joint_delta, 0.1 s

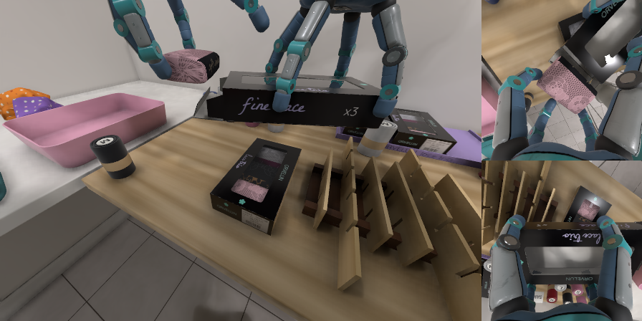R joints 101 45 -86 113 103 -75 41, 380 -81 159, -1 5 -100, 70 71 3, 126, tips 0 -73 122, 71 0 123, 0 73 122, -73 0 122. L joints 98 50 -78 116 -76 75 -6, 381 85 193, 0 -17 -99, -2 -99 16, 106, tips 0 98 105, 46 0 125, 0 -22 123, -45 0 124. Torso joints 410. Base. Camera 163 3 214, 78 3 -62, 4 -100 0

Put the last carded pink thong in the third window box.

R500500500500500500500492t500513504i477498505m501477506r518498505 L492494496501488489510501t500500500i489500499m500500500r512500499 B500500500
